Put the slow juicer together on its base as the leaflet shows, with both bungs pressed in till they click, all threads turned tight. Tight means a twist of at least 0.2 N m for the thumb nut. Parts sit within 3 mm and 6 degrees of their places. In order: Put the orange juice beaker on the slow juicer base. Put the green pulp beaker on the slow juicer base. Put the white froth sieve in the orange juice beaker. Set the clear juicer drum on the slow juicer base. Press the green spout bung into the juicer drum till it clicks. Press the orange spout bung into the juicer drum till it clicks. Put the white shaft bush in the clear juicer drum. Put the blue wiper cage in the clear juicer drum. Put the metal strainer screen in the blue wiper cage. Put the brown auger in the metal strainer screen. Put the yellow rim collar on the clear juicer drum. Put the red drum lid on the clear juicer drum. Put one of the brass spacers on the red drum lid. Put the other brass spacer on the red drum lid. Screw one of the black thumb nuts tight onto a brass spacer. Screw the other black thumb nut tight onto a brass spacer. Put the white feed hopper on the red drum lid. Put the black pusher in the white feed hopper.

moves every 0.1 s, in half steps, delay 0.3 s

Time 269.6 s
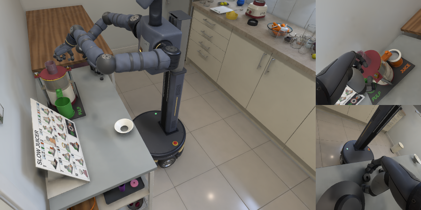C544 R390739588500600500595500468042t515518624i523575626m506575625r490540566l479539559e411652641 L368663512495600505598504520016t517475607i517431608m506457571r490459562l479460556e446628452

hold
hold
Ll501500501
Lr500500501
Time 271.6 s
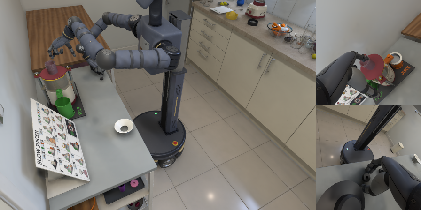C544 R390739588500600500595500468042t515518624i523575626m506575625r490540566l479539559e411652641 L368657512495600505598504520096t515513623i524399626m506394625r490459566l479461560e446625453

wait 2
Rt500505500i500495500m500495500 L514490488501502502500t500489502i500502500m500505500
L530482473502504504500t500482502i500509500m500512500e523490456
Rt500505500i500494500m500495500 L551486451505510507500t500483501m500512500
Rt500504500i500494500m500495500 L570498434506514510500t500488500m500512500
Rt500504500i500494500m500495500 L580508422506518515500t500488500i500506499m500512500
Rt500504500i500494500m500495500 L582516421506522515500t500484500i500509499m500512500e592540388
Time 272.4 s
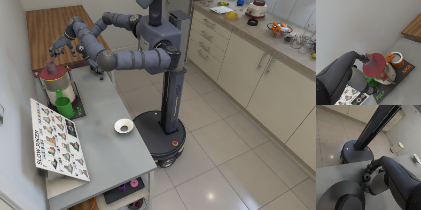C544 R390739588500600500595500468033t515523624i523570626m506571625r490540566l479539559e411652641 L374655507492599506598507516077t515497625i523407627m506404625r490459566l479461560e451625444

Rt500505500i500494500m500495500 L580526422509524516500t500486500i500510500m500512500e608548395
Rt500505500i500494500m500495500 L579534424509526518500t500489500i500511500m500512500e624554403
Rt500500499i500499500m500495500e500502500 L576542423508526518500t500499500i500512500m500512500e639556417
R500498500t500503499i500497499m500499500 L575548424508528518500t500499500i500512500m500505500
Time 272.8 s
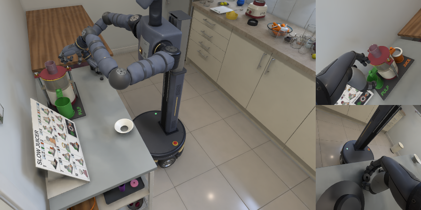C544 R390739588500600500595500468023t515527625i524564626m506565625r490540566l479539559e411652641 L391658490482597513598518502049t515481624i523416625m506418625r490459566l479461560e471633420

R500486500t501510497i499495498m500498498r500501499l500500499 L572554427510530520500t500498500i500505500m500505500
R500472500t501517496i499492497m500495497r500500497l500500497 L569558431510528520500t500500499m500501500
R500460500500504500500t501515497i499493498 L558552441508524518500t500495499i500502499m500504499r500500499l500500499
R500454500500510500500r500500497 L549546452506522515500t500499500i500502500m500501500r500501500l500501500
